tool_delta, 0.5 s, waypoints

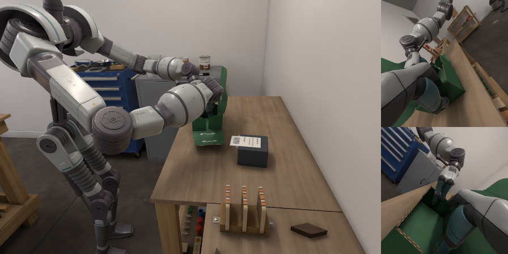R 82 495 1113, 17 95 25, -1 -26 97, 119, tips 22 -14 151, 28 145 147, 6 130 154. L 28 513 1204, 28 94 -21, -3 23 97, 0, tips 20 -46 152, 25 -69 153, 9 -57 75. Base. Camera 559, -3 45 89, 100 6 0

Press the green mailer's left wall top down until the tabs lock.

R506461430504499494499t500500500i505484507m501500500 L499503499498500501500t504482494i502513495m500501504 B500500500
